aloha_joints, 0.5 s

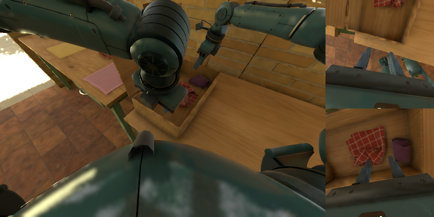R joints 106 43 -108 73 107 -74 -18, 591 -264 196, 17 17 -97, 71 -70 0, 44. L joints 116 9 -91 121 95 -87 68, 316 -29 242, 34 0 -94, -66 -71 -24, 44. Torso joints 372. Base. Head -8 52. Camera 104 -11 493, 61 -9 -79, -14 -99 0
[2.018, 0.155, -1.580, 2.113, 1.654, -1.524, 1.179, 0.40, 1.849, 0.744, -1.876, 1.276, 1.874, -1.292, -0.313, 0.40, 0.372, 0.000, 0.000, 0.000, -0.140, 0.908]

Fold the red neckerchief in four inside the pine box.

[2.018, 0.156, -1.579, 2.113, 1.656, -1.525, 1.178, 0.40, 1.745, 0.551, -1.848, 0.977, 1.901, -1.251, -0.412, 0.40, 0.371, 0.000, 0.000, 0.000, -0.139, 0.908]
